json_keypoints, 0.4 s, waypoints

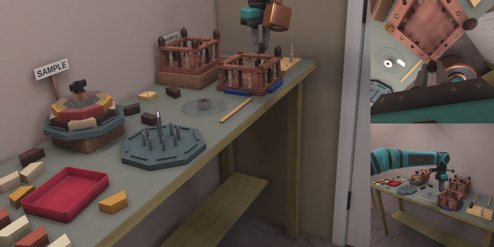R 697 20 1011, 0 0 -100, -29 -96 0, 23. Camera -127 950 1324, 73 -55 -41, -63 -77 -9
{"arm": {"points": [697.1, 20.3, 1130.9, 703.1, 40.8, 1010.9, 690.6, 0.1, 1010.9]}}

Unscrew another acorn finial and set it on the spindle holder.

{"arm": {"points": [742.3, -60.1, 1132.2, 751.5, -55.6, 1012.2, 732.9, -64.0, 1012.2]}}
